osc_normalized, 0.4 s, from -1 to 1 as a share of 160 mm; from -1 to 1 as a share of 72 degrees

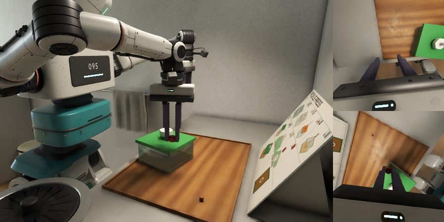R 455 -26 135, 0 0 -100, -98 -20 0, 21. L 399 292 194, 0 0 -100, -4 -100 0, 64. Base. Camera 672 -618 390, -36 90 -26, 93 37 0

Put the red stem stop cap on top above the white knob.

[-0.270, 0.417, 0.179, 0.000, 0.000, 0.000, 1.00, 0.000, 0.000, 0.000, 0.000, 0.000, 0.000, 0.00, 0.000, 0.000, 0.000]
